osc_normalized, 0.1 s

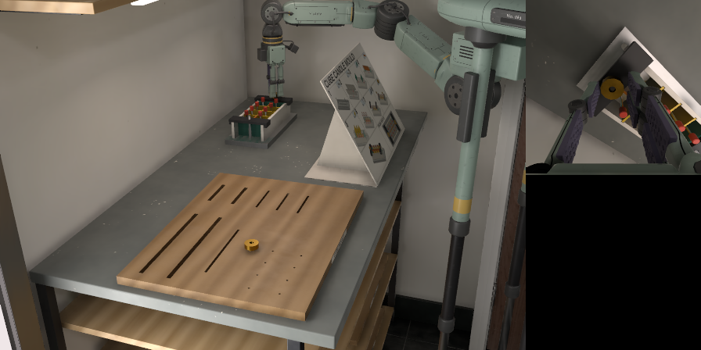R 777 280 103, 0 0 -100, -98 20 0, 35. Base. Camera -839 1322 690, 77 -47 -42, -53 -84 -3

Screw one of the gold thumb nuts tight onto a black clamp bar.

[0.000, 0.000, 0.000, 0.000, 0.001, 0.048, 0.28, 0.000, 0.000, 0.000]
